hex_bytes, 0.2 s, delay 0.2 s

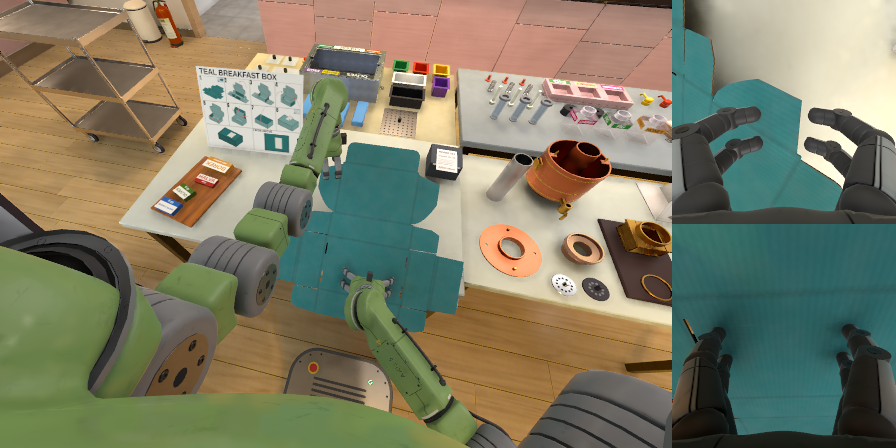R 96 766 275, 13 82 56, -98 0 22, 126, tips 18 -74 147, 18 73 147, -18 73 147, -18 -74 147. L -20 611 595, -1 100 4, -13 -4 99, 46, tips 18 31 131, 18 -31 130, -18 -31 130, -18 31 130. Base. Camera 1554, 0 85 53, 100 0 0

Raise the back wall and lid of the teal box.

80080680780481880700080080080080080F7F48008008008008008007F67458787FF802807A0E800800800800800800800800800800800800800800800
